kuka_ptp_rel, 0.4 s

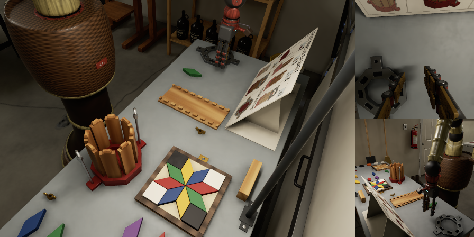R joints -31 56 2 88 0 33 -150, 605 342 69, 0 0 -100, 2 -100 0, 45. Torso joints 356. Base. Camera 908 -548 719, -33 57 -75, 84 53 3

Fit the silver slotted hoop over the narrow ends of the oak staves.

PTP_REL {A1 -0.68, A2 -0.56, A3 0.34, A4 0.81, A5 -0.05, A6 -0.51, A7 3.97}
